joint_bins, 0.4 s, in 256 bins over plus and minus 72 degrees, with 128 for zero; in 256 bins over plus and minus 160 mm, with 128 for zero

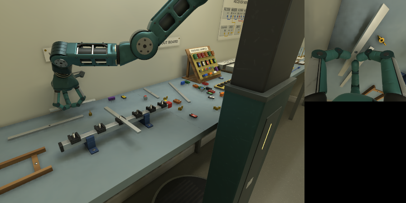R joints -61 38 54 -38 -73 -113, 406 435 38, 4 0 -100, -100 2 -4, 13, tips 0 -20 137, 10 6 134, -10 6 134. Torso joints 755. Base. Camera -291 555 368, 71 -56 -44, -62 -78 0

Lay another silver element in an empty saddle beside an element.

126 131 127 125 118 142 0 128 128 128 128 128 128 128 128 128 128 128 128 128
